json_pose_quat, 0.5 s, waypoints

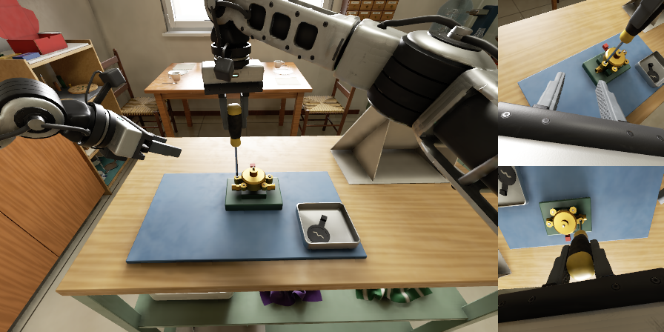R 533 -17 260, 0 1 -100, -6 100 1, 29. L 503 132 226, 50 -55 -67, -73 -68 0, 48. Base. Head -6 40. Camera 124 -8 479, 76 -8 -65, -10 -100 0
{"right": {"position": [0.533, -0.017, 0.260], "rotation": [0.000, -0.030, 1.000, 0.003], "gripper": 0.029}, "left": {"position": [0.503, 0.132, 0.226], "rotation": [0.165, 0.837, -0.365, 0.372], "gripper": 0.048}, "base": [0.000, 0.000, 0.000], "head": [-0.099, 0.704]}

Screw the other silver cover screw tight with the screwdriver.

{"right": {"position": [0.533, -0.017, 0.255], "rotation": [-0.002, 0.382, 0.924, 0.001], "gripper": 0.019}, "left": {"position": [0.503, 0.132, 0.225]}, "head": [-0.100, 0.704]}
